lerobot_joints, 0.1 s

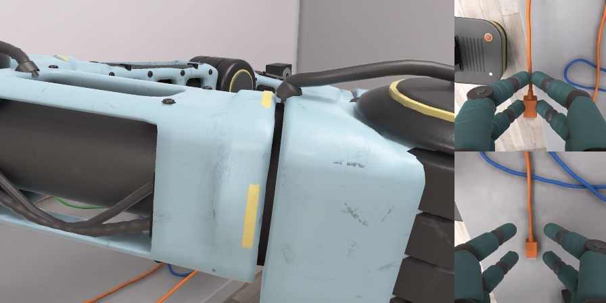R joints 70 -4 -62 62 58 -104 48, 516 42 42, 0 -1 -100, 99 15 0, 28, tips 19 -22 131, 19 22 131, -19 23 131, -19 -22 131. L joints 97 46 -98 121 93 -85 -101, 392 130 62, 0 0 -100, 100 8 0, 0, tips 19 8 132, 19 -7 132, -19 -13 131, -19 13 131. Torso joints 577. Base. Camera -12 415 369, 76 -56 -32, -59 -81 0
{"right_j1.pos": 70.0, "right_j2.pos": -3.5, "right_j3.pos": -62.5, "right_j4.pos": 62.3, "right_j5.pos": 57.9, "right_j6.pos": -104.3, "right_j7.pos": 48.0, "right_grip.pos": 25, "right_thumb_x.pos": 18.8, "right_thumb_y.pos": -22.2, "right_thumb_z.pos": 131.0, "right_index_x.pos": 18.6, "right_index_y.pos": 22.5, "right_index_z.pos": 131.0, "right_middle_x.pos": -18.6, "right_middle_y.pos": 22.5, "right_middle_z.pos": 130.9, "right_ring_x.pos": -18.6, "right_ring_y.pos": -22.1, "right_ring_z.pos": 131.4, "left_j1.pos": 97.2, "left_j2.pos": 45.8, "left_j3.pos": -98.0, "left_j4.pos": 120.7, "left_j5.pos": 92.8, "left_j6.pos": -85.0, "left_j7.pos": -101.1, "left_grip.pos": 0, "left_thumb_x.pos": 18.7, "left_thumb_y.pos": 7.5, "left_thumb_z.pos": 132.1, "left_index_x.pos": 18.6, "left_index_y.pos": -7.2, "left_index_z.pos": 132.0, "left_middle_x.pos": -18.6, "left_middle_y.pos": -12.7, "left_middle_z.pos": 130.6, "left_ring_x.pos": -18.6, "left_ring_y.pos": 13.2, "left_ring_z.pos": 130.8, "t1.pos": 577.4, "forward.pos": 0.0, "left.pos": 0.0, "turn_left.pos": 0.0}

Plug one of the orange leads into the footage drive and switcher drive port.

{"right_j1.pos": 67.7, "right_j2.pos": -3.2, "right_j3.pos": -63.8, "right_j4.pos": 61.6, "right_j5.pos": 56.7, "right_j6.pos": -101.5, "right_j7.pos": 46.2, "right_grip.pos": 25, "right_thumb_x.pos": 18.8, "right_thumb_y.pos": -22.2, "right_thumb_z.pos": 131.0, "right_index_x.pos": 18.6, "right_index_y.pos": 22.5, "right_index_z.pos": 130.9, "right_middle_x.pos": -18.6, "right_middle_y.pos": 22.6, "right_middle_z.pos": 130.9, "right_ring_x.pos": -18.6, "right_ring_y.pos": -22.2, "right_ring_z.pos": 131.4, "left_j1.pos": 97.2, "left_j2.pos": 45.8, "left_j3.pos": -98.0, "left_j4.pos": 120.7, "left_j5.pos": 92.8, "left_j6.pos": -85.0, "left_j7.pos": -101.0, "left_grip.pos": 0, "left_thumb_x.pos": 18.8, "left_thumb_y.pos": -28.9, "left_thumb_z.pos": 103.8, "left_index_x.pos": 18.6, "left_index_y.pos": 40.0, "left_index_z.pos": 85.6, "left_middle_x.pos": -18.6, "left_middle_y.pos": 31.8, "left_middle_z.pos": 91.9, "left_ring_x.pos": -18.6, "left_ring_y.pos": -32.5, "left_ring_z.pos": 92.0, "t1.pos": 577.5, "forward.pos": 0.2, "left.pos": -0.2, "turn_left.pos": 0.0}
